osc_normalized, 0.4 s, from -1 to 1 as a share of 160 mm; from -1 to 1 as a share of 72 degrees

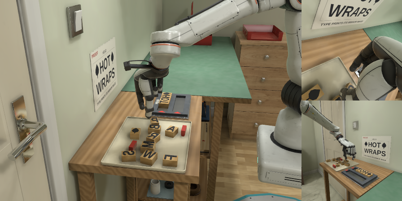R 593 141 873, 0 0 -100, 60 -80 0, 29, tips 22 31 177, 21 102 178, 9 61 105, -14 57 94, -30 55 84. Base. Camera 286 1059 1320, 27 -88 -39, -96 -30 -1

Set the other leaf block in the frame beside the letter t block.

[0.055, 0.422, -0.046, -0.007, -0.008, -0.306, 0.57, 0.000, 0.000, 0.000, 0.000, 0.000, 0.000, 0.000, 0.000, 0.000, 0.000, 0.000, 0.000, 0.000, 0.000, 0.000, 0.000, 0.000, 0.000]
